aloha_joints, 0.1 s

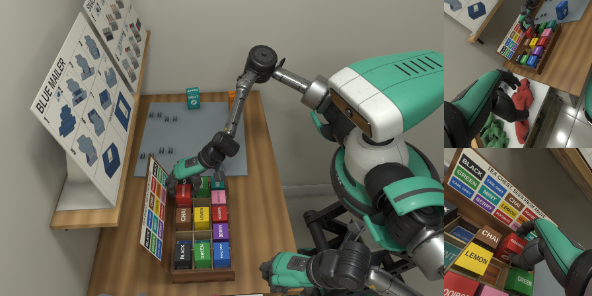R joints 124 38 -115 110 57 -66 87, 584 -100 132, 14 -2 -99, 99 -9 14, 40, tips 15 20 124, 24 74 125, 6 74 125, -10 43 56, -22 42 51. L joints 113 101 -74 130 111 -76 -7, 376 297 243, 0 0 -100, -77 64 0, 60, tips 15 -9 125, 24 -84 126, 6 -84 125, -10 -40 66, -21 -39 59. Torso joints 191. Base. Camera 571 683 1026, -10 -73 -68, -99 14 -1
[1.972, 1.756, -1.295, 2.273, 1.945, -1.319, -0.122, 0.62, 0.015, -0.009, 0.125, 0.024, -0.084, 0.126, 0.006, -0.084, 0.125, -0.010, -0.040, 0.066, -0.021, -0.039, 0.059, 2.169, 0.668, -2.007, 1.918, 0.995, -1.154, 1.527, 0.41, 0.015, 0.020, 0.124, 0.024, 0.074, 0.125, 0.006, 0.074, 0.125, -0.010, 0.043, 0.056, -0.022, 0.042, 0.051, 0.191, 0.000, 0.000, 0.000]

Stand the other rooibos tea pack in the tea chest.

[1.973, 1.756, -1.294, 2.273, 1.945, -1.319, -0.122, 0.62, 0.015, -0.009, 0.125, 0.024, -0.084, 0.126, 0.006, -0.083, 0.125, -0.010, -0.040, 0.065, -0.021, -0.039, 0.059, 2.127, 0.666, -2.021, 1.919, 0.940, -1.140, 1.560, 0.26, 0.016, 0.030, 0.123, 0.023, 0.069, 0.125, 0.006, 0.070, 0.124, -0.011, 0.042, 0.057, -0.022, 0.042, 0.051, 0.191, 0.000, 0.000, 0.000]
